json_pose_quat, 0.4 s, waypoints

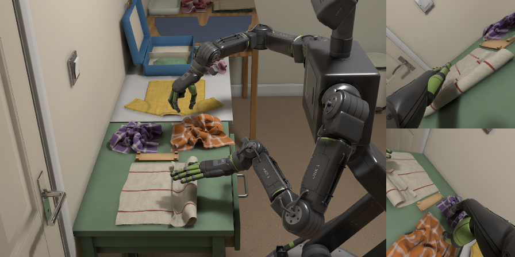R 517 -225 933, 1 0 -100, 94 34 1, 35, tips 15 22 124, 24 71 125, 6 72 125, -10 40 66, -21 39 60. L 449 119 816, 39 1 -92, -92 0 -39, 28, tips 56 -104 75, 26 -140 101, 4 -153 102, -18 -145 97, -40 -123 85. Base. Camera 398 1498 1828, 4 -87 -50, -100 -3 -3
{"right": {"position": [0.517, -0.225, 0.933], "rotation": [0.006, 0.574, 0.819, 0.002], "gripper": 0.035, "thumb": [0.015, 0.022, 0.124], "index": [0.024, 0.071, 0.125], "middle": [0.006, 0.072, 0.125], "ring": [-0.010, 0.040, 0.066], "little": [-0.021, 0.039, 0.060]}, "left": {"position": [0.449, 0.119, 0.816], "rotation": [0.144, -0.694, 0.692, -0.136], "gripper": 0.028, "thumb": [0.056, -0.104, 0.075], "index": [0.026, -0.140, 0.101], "middle": [0.004, -0.153, 0.102], "ring": [-0.018, -0.145, 0.097], "little": [-0.040, -0.123, 0.085]}, "base": [0.000, 0.000, 0.000]}

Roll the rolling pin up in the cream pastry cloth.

{"right": {"position": [0.517, -0.225, 0.934], "gripper": 0.034, "thumb": [0.015, 0.021, 0.124], "index": [0.024, 0.072, 0.126], "middle": [0.007, 0.072, 0.125], "little": [-0.022, 0.040, 0.058]}, "left": {"position": [0.418, 0.087, 0.764], "rotation": [0.172, -0.686, 0.688, -0.165], "index": [0.027, -0.143, 0.097], "ring": [-0.018, -0.144, 0.098]}, "base": [0.000, 0.001, 0.000]}
